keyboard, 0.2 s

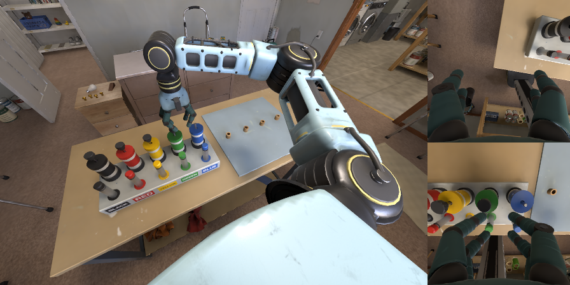R -116 349 360, 0 100 1, 90 -1 43, 35, tips 18 -28 132, 19 24 132, -19 24 132, -19 -24 132. L -519 269 32, 0 100 0, 81 0 58, 112, tips 19 66 131, 19 -66 131, -19 -66 131, -19 66 131. Base. Head -35 52. Camera 592, 0 79 62, 100 0 0

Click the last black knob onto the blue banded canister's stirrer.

R> d45 f3 w8 z31 L> d1
